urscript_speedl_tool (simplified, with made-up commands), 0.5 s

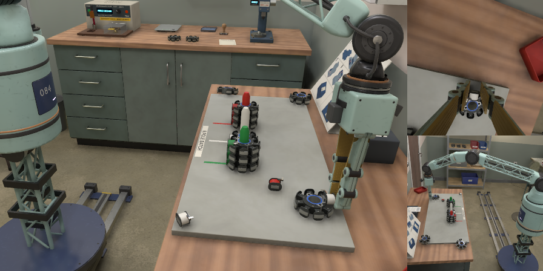R 310 479 640, -5 99 -11, 0 -11 -99, 30. Base. Camera 1384, 1 46 89, 100 -1 0

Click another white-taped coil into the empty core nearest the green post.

speedl(in_tool([0.000, 0.002, 0.019, 0.18, 0.09, 0.01]), a=5)
rq_move(255)
set_base([0.000, 0.000, 0.000])
